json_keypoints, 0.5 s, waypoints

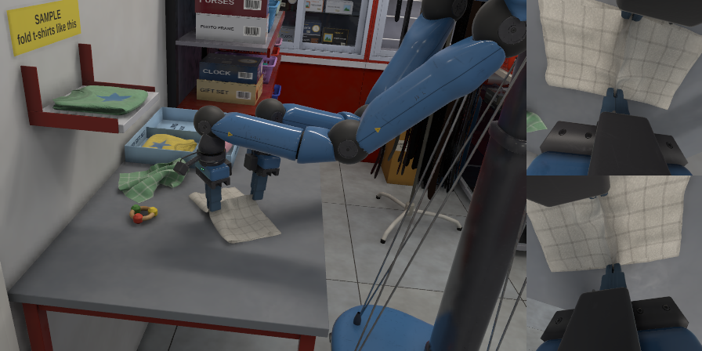R 527 50 861, 8 6 -99, 59 -81 0, 2. L 629 125 859, -5 -4 -100, -59 81 0, 4. Base. Camera 457 1141 1443, 5 -90 -43, -99 -8 7
{"right": {"points": [517.4, 42.6, 980.4, 521.1, 58.9, 861.1, 533.9, 41.2, 861.0]}, "left": {"points": [635.9, 129.8, 979.1, 622.2, 134.6, 859.4, 636.5, 115.0, 859.4]}, "base": [0.0, 0.0, 0.000]}

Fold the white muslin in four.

{"right": {"points": [518.8, 42.6, 984.3, 520.1, 63.1, 865.0, 538.9, 37.3, 865.1]}, "left": {"points": [635.7, 130.2, 983.1, 621.4, 135.4, 863.4, 637.3, 114.3, 863.5]}, "base": [0.1, -0.1, 0.000]}
